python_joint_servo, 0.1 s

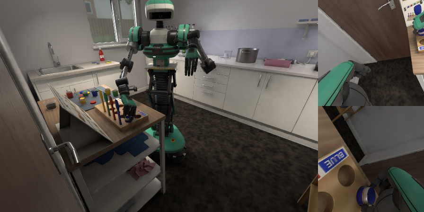R joints 48 4 -34 48 38 -46 -54, 665 -53 902, 37 -19 -91, 46 89 1, 21, tips 15 22 124, 16 71 125, 6 45 63, -10 43 56, -22 42 51. L joints 19 40 0 132 39 -104 27, 420 267 1128, 0 0 -100, -100 0 0, 96, tips 15 12 123, 21 -106 124, 4 -106 125, -13 -107 122, -28 -104 102. Torso joints 376. Base. Camera 1315 304 1347, -86 -22 -46, -23 97 -3
right.servo_j([0.844, 0.064, -0.591, 0.831, 0.664, -0.803, -0.941])
right.gripper.move(0.021)
right.move_thumb(0.015, 0.022, 0.124)
right.move_index(0.016, 0.071, 0.125)
right.move_middle(0.006, 0.045, 0.063)
right.move_ring(-0.010, 0.043, 0.056)
right.move_little(-0.022, 0.042, 0.051)
left.servo_j([0.329, 0.704, 0.006, 2.310, 0.687, -1.815, 0.465])
left.gripper.move(0.096)
left.move_thumb(0.015, 0.012, 0.123)
left.move_index(0.021, -0.106, 0.124)
left.move_middle(0.004, -0.106, 0.125)
left.move_ring(-0.013, -0.107, 0.122)
left.move_little(-0.028, -0.104, 0.102)
torso.move(0.376)
base.move(0.000, 0.000, 0.000)

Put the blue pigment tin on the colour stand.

right.servo_j([0.847, 0.060, -0.591, 0.816, 0.667, -0.796, -0.949])
right.gripper.move(0.022)
right.move_thumb(0.015, 0.021, 0.124)
right.move_middle(0.006, 0.044, 0.063)
right.move_ring(-0.011, 0.043, 0.056)
right.move_little(-0.021, 0.042, 0.051)
left.servo_j([0.330, 0.704, 0.005, 2.309, 0.686, -1.815, 0.465])
